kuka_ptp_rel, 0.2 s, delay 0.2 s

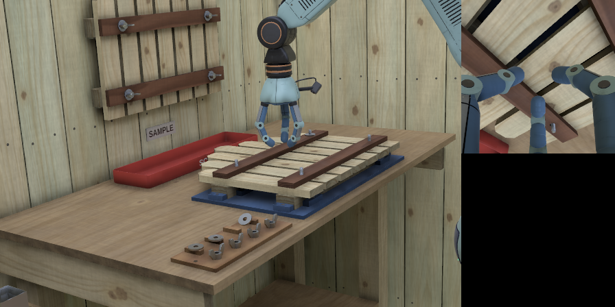R joints -3 12 105 -1 52 -99, 439 19 107, 0 0 -100, -21 98 0, 35, tips 0 -26 146, 22 13 146, -22 13 146. Torso joints 167. Base. Camera -211 1445 467, 47 -85 -24, -88 -47 -6

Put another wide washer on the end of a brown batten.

PTP_REL {A1 -7.16, A2 1.16, A3 -1.38, A4 -2.20, A5 0.61, A6 11.04}
GRIP(35.7)
